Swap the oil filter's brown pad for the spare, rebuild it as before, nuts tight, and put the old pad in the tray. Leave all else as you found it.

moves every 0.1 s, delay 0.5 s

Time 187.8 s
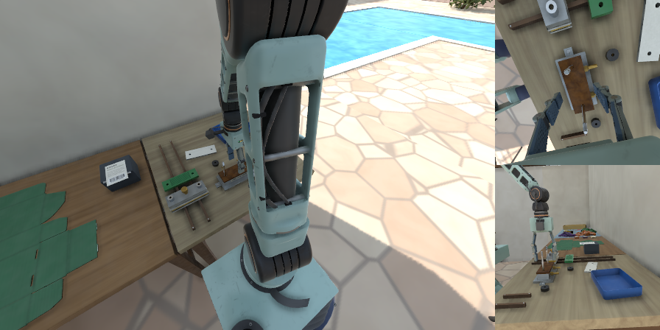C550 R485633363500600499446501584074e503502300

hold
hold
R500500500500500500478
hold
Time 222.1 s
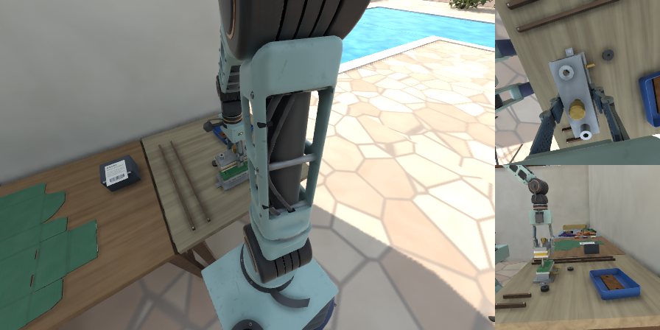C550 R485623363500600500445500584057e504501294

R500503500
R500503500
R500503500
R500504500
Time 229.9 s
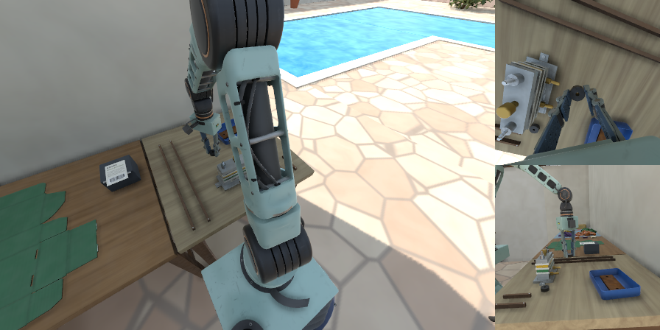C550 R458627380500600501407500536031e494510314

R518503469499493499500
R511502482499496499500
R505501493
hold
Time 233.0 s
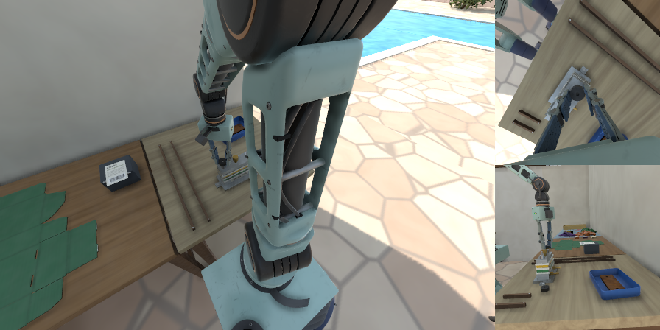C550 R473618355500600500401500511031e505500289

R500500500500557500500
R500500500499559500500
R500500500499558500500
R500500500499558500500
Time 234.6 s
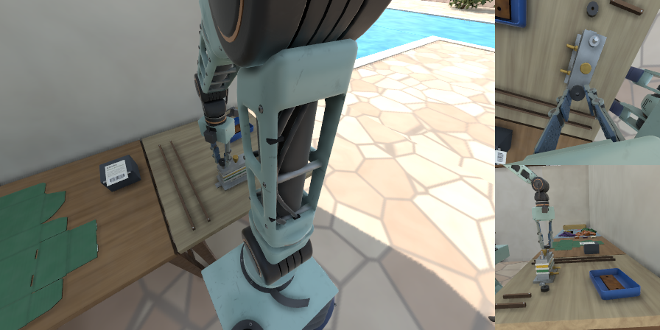C550 R473618355500600500586500450031e504500288

R500500500500559500500
R500500500499555500500
R500500500499534500500
hold
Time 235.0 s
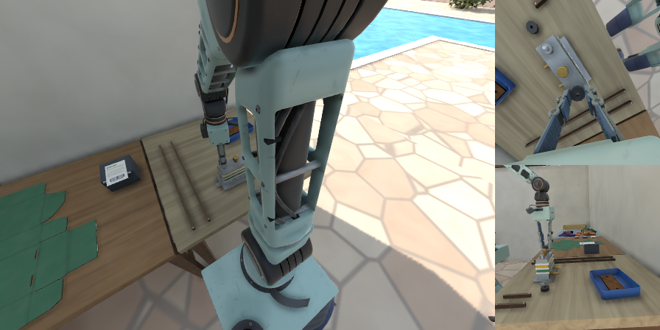C550 R473618355500600500515500401031e504500288

R500500500500502500500
hold
hold
R500500500500497500512
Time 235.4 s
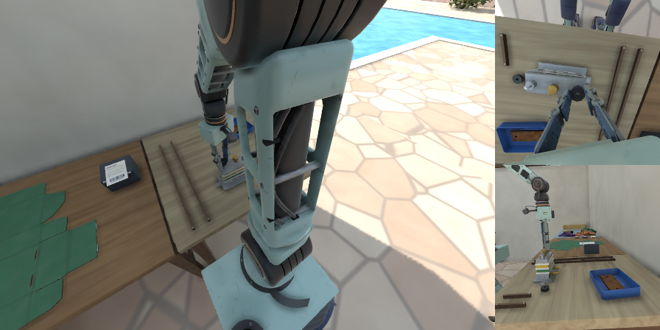C550 R473618355500600500438500421031e503500288

R500500500500491500500
R500500500500472500500
R500500500500452500500
R500500500500444500500
R500500500500441500500
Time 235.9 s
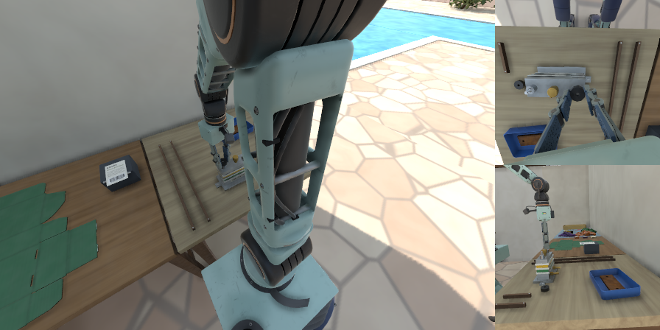C550 R473618355500600500435500424031e503500288

R500500500500441500500
R501500500501441501500
R500500500500441501500
R500500500500441500500
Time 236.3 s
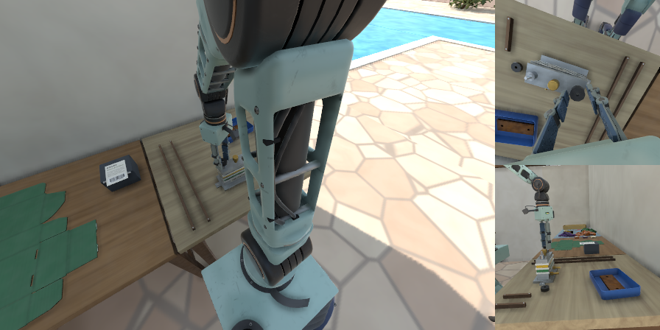C550 R473618355500600500460500408043e503500288

R500500501501442500500
R500500500501441500500
R500500500500443500500
R500500500500442500500
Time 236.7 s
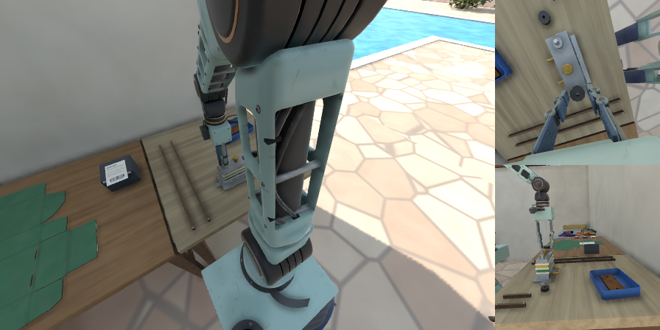C550 R474618355500600500556500417043e504500288

R500500500500441500500
R500500500500441500500
R500500500500442500500
R500500500500442500500
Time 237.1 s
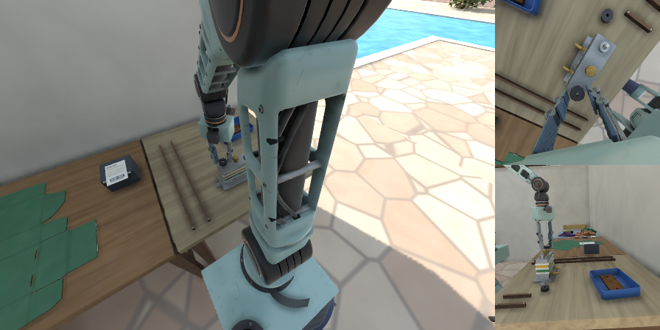C550 R473618355500600500598500480043e504500288

R500500500500442501500
R500500500500441501500
R500500500501441500500
R500500500501441500500
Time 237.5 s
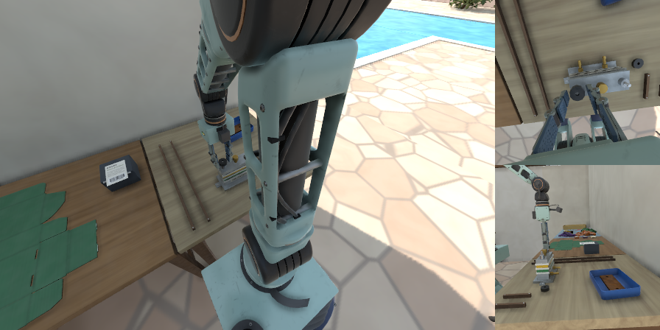C550 R473618355500600500570500571043e504500289

R500500500500443500500
R500500500500442500500
R500500500500442500500
R500500500500446501500
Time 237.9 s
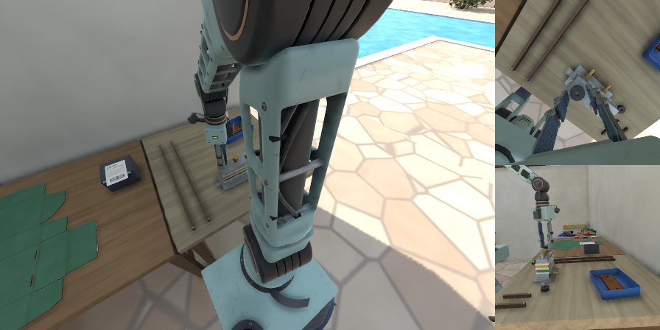C550 R473618355500600500489500599043e505500289

R500500500500466501500
R500500500501488500500
hold
hold
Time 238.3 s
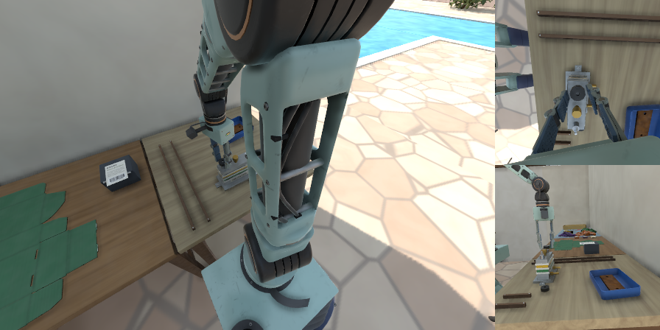C550 R473618355500600500423500563043e505500289

R500500500500503500481
R500500500500510500500
R500500500499529500500
R500500500499548500500
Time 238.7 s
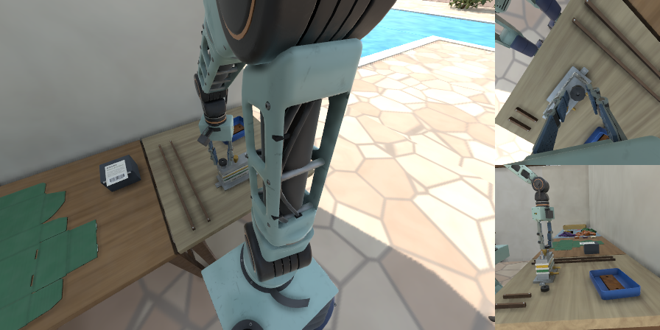C550 R473618355500600500400500504043e505500289

R501500500500557500500
R501500500500558499500
R501500500499559499500
R501500500499558500500
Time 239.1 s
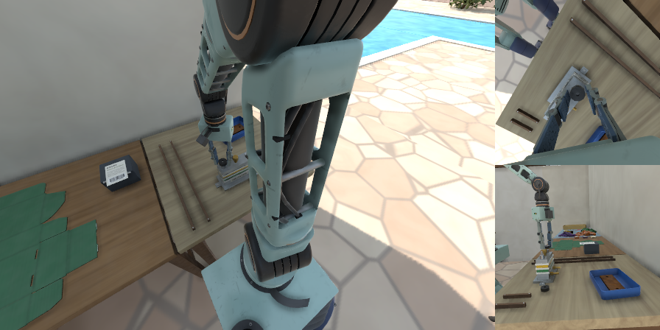C550 R473618355500600500400500508038e505500289

R501500500499559500500
R501500500499559500500
R501500500499559500500
R501500500499558500500
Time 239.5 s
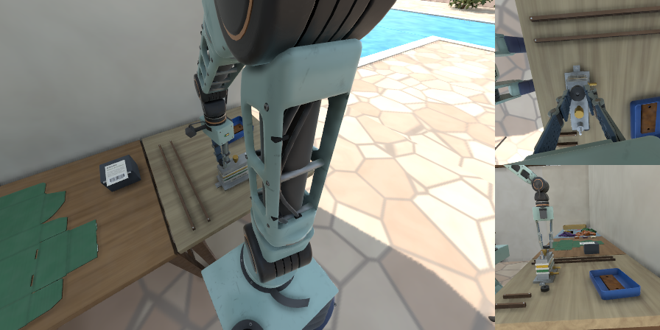C550 R473618355500600500430500571032e505500289

R501500500499559500500
R501500500498558500500
R501500500499558500500
R501500500499559500500
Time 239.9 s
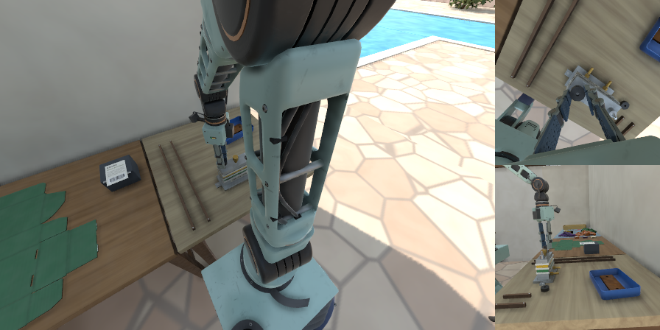C550 R473618355500600501511499599032e505500288

R501500500499558500500
R501500500500558500500
R501500500500558500500
R501500500500558500500
